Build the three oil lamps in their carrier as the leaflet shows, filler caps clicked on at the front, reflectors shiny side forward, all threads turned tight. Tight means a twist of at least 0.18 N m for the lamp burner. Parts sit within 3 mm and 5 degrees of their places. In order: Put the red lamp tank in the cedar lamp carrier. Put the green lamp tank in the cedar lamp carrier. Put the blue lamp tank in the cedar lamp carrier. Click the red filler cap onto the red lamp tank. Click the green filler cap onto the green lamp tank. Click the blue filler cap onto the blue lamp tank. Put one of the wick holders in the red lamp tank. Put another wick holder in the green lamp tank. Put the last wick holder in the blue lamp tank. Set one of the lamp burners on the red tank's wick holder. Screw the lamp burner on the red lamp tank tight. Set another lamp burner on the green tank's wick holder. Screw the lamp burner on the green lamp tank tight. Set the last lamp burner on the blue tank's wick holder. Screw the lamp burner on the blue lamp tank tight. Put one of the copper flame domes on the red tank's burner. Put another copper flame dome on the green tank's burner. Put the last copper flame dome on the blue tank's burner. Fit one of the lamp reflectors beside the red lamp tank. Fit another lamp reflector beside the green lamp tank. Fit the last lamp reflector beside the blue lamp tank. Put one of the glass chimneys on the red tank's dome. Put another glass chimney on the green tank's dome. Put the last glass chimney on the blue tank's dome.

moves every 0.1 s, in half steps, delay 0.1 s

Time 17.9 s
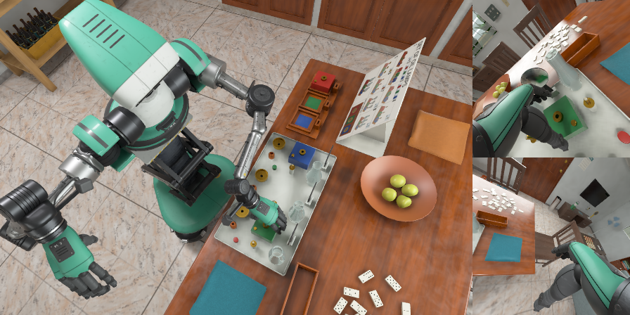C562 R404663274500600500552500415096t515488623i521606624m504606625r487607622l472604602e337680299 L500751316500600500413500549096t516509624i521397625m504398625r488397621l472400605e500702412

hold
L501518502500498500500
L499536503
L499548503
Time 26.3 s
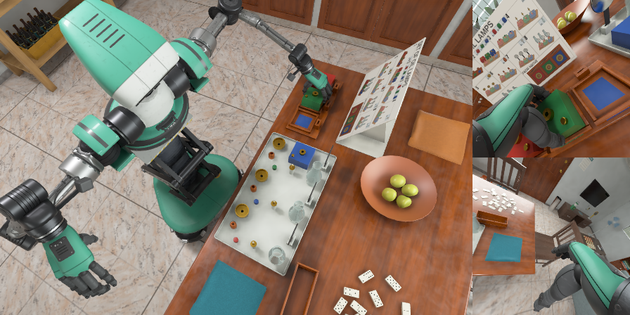C562 R404663274500600500552499415096t515488623i521606624m504606625r487607622l472604602e337680299 L562757459502600501414501551078t513500624i521407625m504407625r488407621l472411609e475681514

L498498497
L498488497t506465498r500506500
L500478496
L500474496500500500500
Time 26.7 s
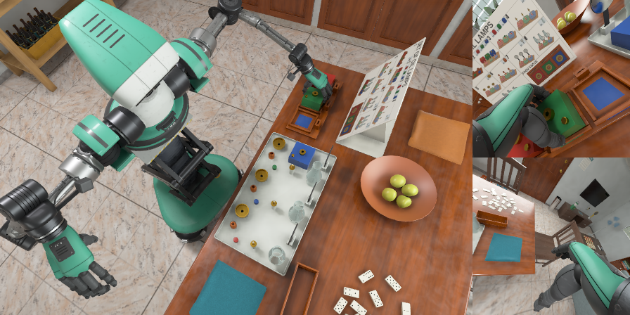C562 R404663274500600500552500415096t515488623i521606624m504606625r487607622l472604602e337680299 L562756458501600501414500551078t515500624i520407625m504407625r488408621l472411609e474681515

L499472498e493506504
L498474501
L501482502t499466498r500506500
hold
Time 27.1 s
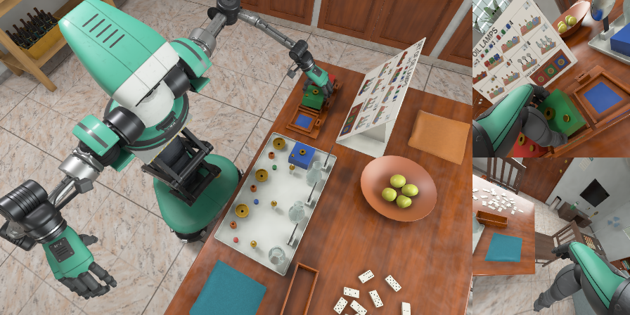C562 R404663274500600500552500415096t515488623i521606624m504606625r487607622l472604602e336679299 L562751458501600501414501551078t519500624i520407625m504407625r487408621l472411609e473681515

Lt498466498m501509500
hold
Lt497466498
hold
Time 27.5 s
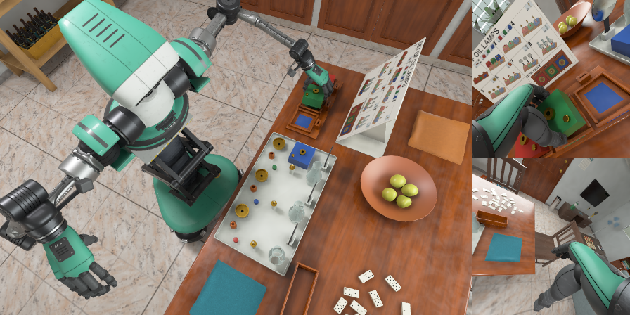C562 R404663274500600500552500415096t515488623i521606624m504606625r487607622l472604602e336679299 L562751458501600501414500551078t518500625i520407625m504407625r487408621l472411609e473681515

hold
L497500499504502495500
L497502499510504489500
L496502498513504487500
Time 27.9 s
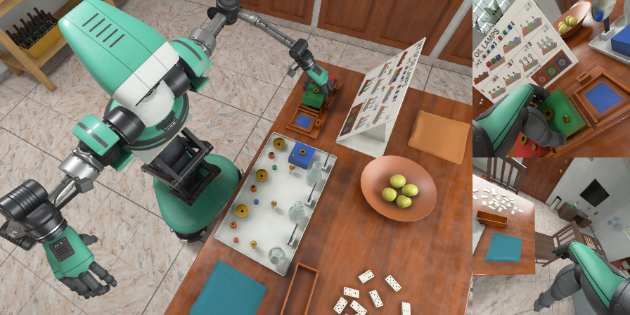C562 R404663274500600500552500415096t515488623i521606624m504606625r487607622l472604602e336679299 L562751458503600503414501552078t516500625i520407625m504407625r487408621l472411609e472681516

L496502498513504487500
L496504498511504491500t498466497i501519500r501506501
L497506499507504493500
hold
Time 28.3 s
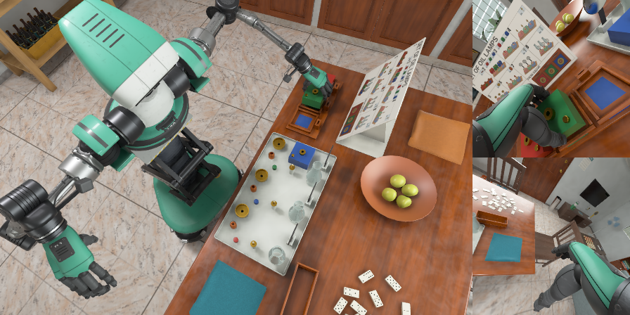C562 R404663274500600500552500415096t515488623i521606624m504606625r487607622l472604602e336679299 L562752458512599511416504554078t515500624i521407625m504407626r488408621l472411609e472680516

hold
Lr500505500
hold
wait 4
L498500501502496499500
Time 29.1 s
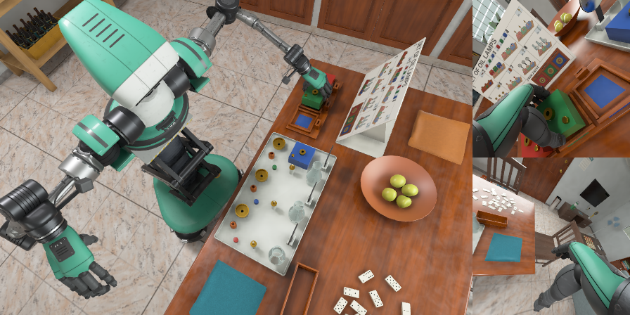C562 R404663274500600500552500415096t515488623i521606624m504606625r487607622l472604602e336679299 L562752458513599511417504555078t515500624i522407625m504407626r488407621l472411609e472680516

L497504499502492496500
L497506499t501466497i499519500
L499506498
L497504499500498500500
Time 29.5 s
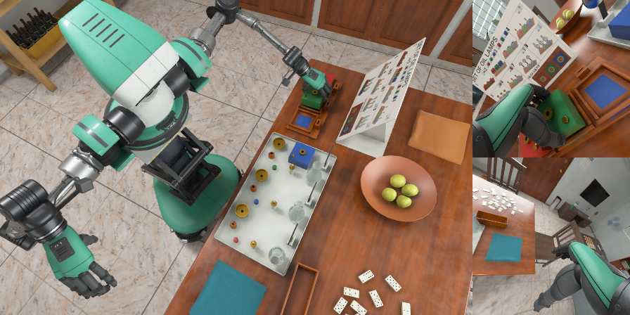C562 R404663274500600500552500415096t515488623i521606624m504606625r487607622l472604602e336679299 L561753458514598513415505552078t515500624i521407625m504407626r488407621l472411609e472680516

L496502498
L494500499
L497500499
L500504500499500503500
